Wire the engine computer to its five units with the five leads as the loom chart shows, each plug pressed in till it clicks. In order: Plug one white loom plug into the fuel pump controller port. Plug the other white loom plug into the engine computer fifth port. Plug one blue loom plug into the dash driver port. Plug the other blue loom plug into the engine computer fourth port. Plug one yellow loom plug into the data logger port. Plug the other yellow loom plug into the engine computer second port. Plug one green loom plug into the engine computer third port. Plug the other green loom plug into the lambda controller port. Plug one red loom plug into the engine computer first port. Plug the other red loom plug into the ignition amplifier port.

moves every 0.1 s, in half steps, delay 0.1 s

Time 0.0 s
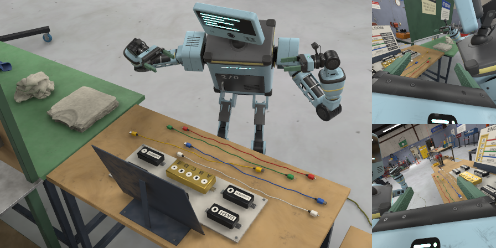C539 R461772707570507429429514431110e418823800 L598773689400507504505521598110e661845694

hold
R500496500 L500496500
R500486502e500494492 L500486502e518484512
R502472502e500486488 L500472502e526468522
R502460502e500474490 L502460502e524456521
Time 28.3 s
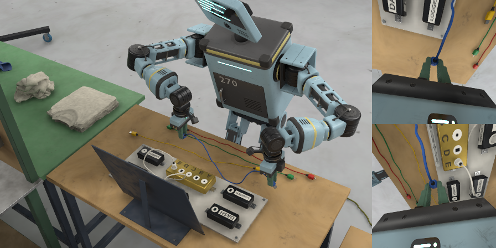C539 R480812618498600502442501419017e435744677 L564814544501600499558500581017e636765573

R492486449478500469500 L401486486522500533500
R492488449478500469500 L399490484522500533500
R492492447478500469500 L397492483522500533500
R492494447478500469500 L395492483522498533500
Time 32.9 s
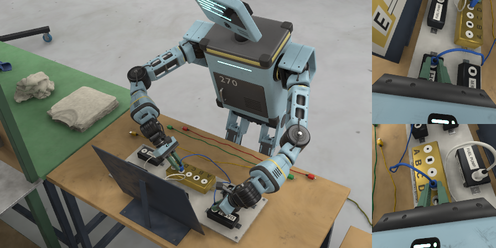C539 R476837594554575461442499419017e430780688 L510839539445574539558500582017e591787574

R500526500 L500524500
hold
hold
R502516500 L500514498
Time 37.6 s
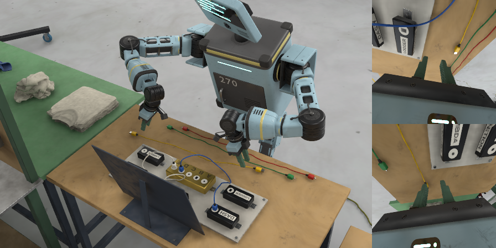C539 R433822652465593512457496410032e421751712 L546823583529594484551499586032e604762567

R452528566519496535500 L537528559482498468500e425468509
R455540560518496532500 L534540554482498468500e413478515
R458550555518496532500 L531550547484498470500e410492520
R466558546516496530500 L527558538485498472500e418520522
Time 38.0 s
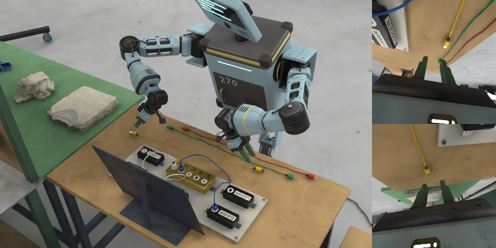C539 R423829666443579522461498408032e420753715 L554830595550582472550499587032e588755570

R472558535513496525500 L523558529486498477500e434542521
R481548525511498518500 L516550520489498482500
R489532516506498511500 L510534512494498489500
R496516507 L505516507497500495500
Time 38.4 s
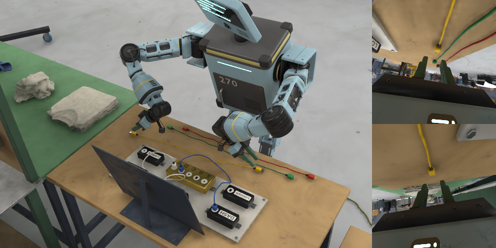C539 R418840673431566528463500407032e420760711 L558841600563570466548500588032e574762574

R500506502502500502500
R500502500
R500502500500500500500
hold
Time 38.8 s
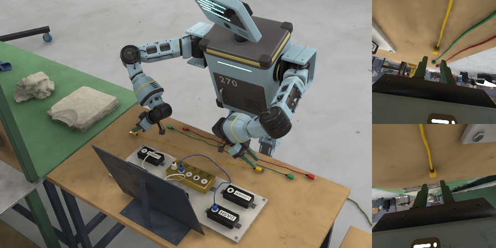C539 R417842674429565528463501407032e421761710 L559842601564569465548500587032e572764575

hold
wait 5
R496508501500506500495 L505512497500498500494
R491520502500512502492 L509526494500498500491
R489528502502512502500 L511532494500498500500
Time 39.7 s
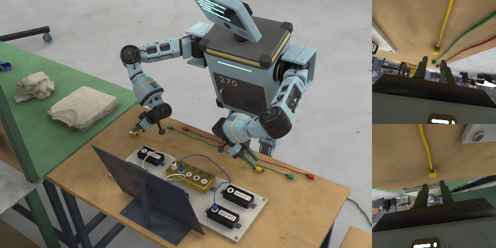C539 R417842674430565529461500408027e421762710 L559843601564569465548500588031e572765575

R489530502502510502500 L511530494
R491530504 L509526496
R493526503500502500500 L507522497
R496516501 L502514498
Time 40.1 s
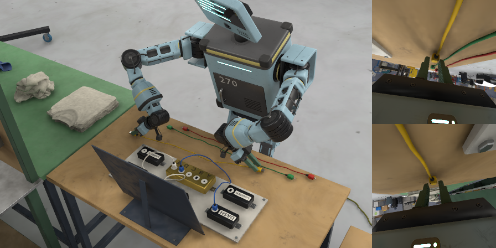C539 R415849674431564535455500411024e421766707 L561850600564569466547500588023e573769575

hold
hold
R500498500500500500476 L500500502500500500477
hold
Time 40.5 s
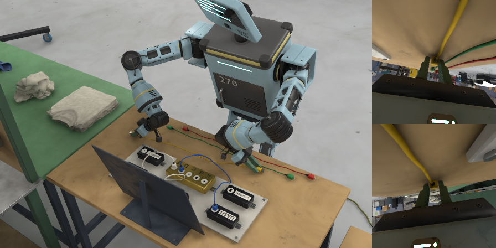C539 R414851674431564535455500411024e422767707 L561851599564569466547500588023e573770575

R500500500
hold
hold
hold
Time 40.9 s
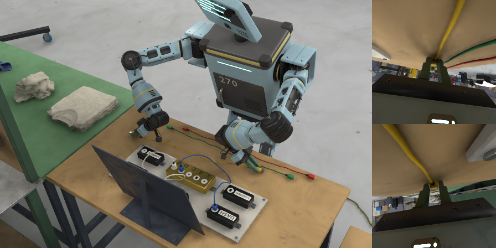C539 R414850674431564535455500411018e422767707 L561851600564569466547500588017e573770575

hold
hold
R507482507e496482507 L507482507
R512464519 L513464517
R527450538 L525452536
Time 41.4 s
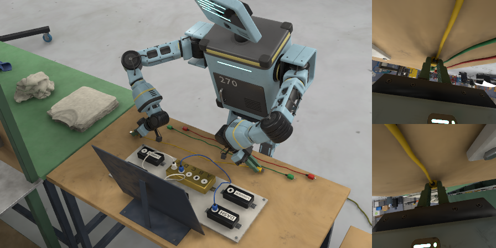C539 R415849675432564535455500411017e421766707 L562850600564569466547500588017e574769575

R540446553498502498500 L534446552e500472498
R545432540495502493500 L529430549503500505500e498438498
R543422517492502488500 L516418534508500512500e513418495
R541414488491502482500 L498412510512500519500e546416487
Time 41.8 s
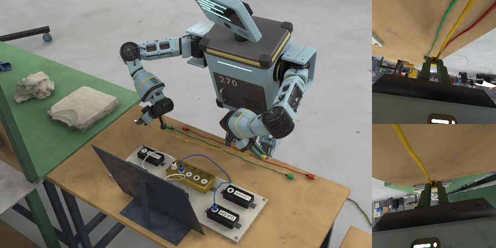C539 R422837683433566534454499411017e420759717 L568838609562571466548500588017e574761574

R538414465488502477500 L482414488516500524500
R541428441485502474500 L471428470517502528500
R544446423484504470500 L465448460518502530500
R547466410482504468500 L461468451518502530500
